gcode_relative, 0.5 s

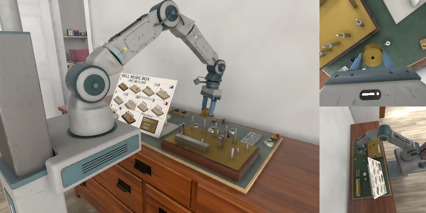R 609 -153 128, -12 7 -99, 50 87 0, 55. Base. Camera -273 -589 462, 72 62 -31, 65 -76 0

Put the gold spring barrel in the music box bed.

G91 G1 X-76.6 Y-75.3 Z27.3 A0.0 B0.0 C-10.5 S45.1
